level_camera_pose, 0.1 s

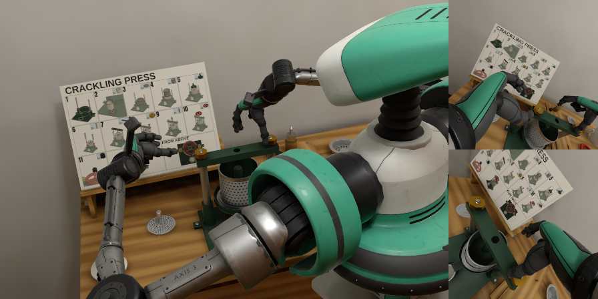R 20 722 1148, 0 100 0, -68 0 73, 89, tips 19 -8 124, 23 96 126, 7 96 126, -10 40 66, -21 39 60. L -196 655 1009, 67 42 61, 67 0 -74, 53, tips 14 -13 125, 23 -80 126, 6 -81 126, -10 -40 66, -21 -39 60. Base. Camera 977, -4 56 83, 100 7 0
R505681537500600500432500573089t500500500i500500500m500500500r500500500l500500500 L451664502567542561567500426053t500500500i500500500m500500500r500500500l500500500 B500500500

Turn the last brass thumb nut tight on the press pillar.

R506681541500600500431500573081t496507501r500500499
